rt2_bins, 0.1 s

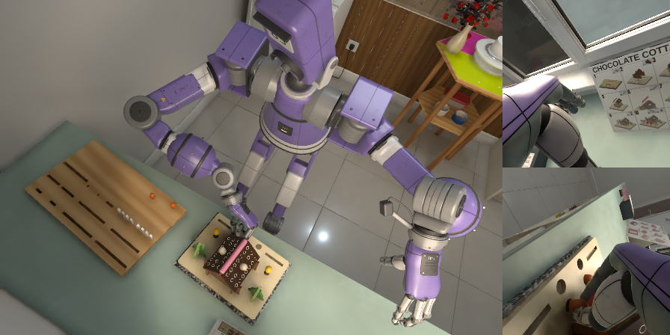R 395 43 49, 55 8 -83, -13 99 1, 3, tips 15 34 124, 16 59 126, 7 45 63, -10 42 56. L 463 399 396, 0 0 -100, -86 -50 0, 96, tips 15 12 123, 21 -106 124, 4 -106 125, -13 -107 122. Base. Camera 802 145 1057, -55 -16 -82, -47 87 14

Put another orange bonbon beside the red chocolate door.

0 128 128 127 128 128 128 255 128 128 128 128 128 128 128 128 128 128 128 128 128 128 128 128 128 128 0 128 128 128 128 128 128 128 128 128 128 128 128 128 128 128
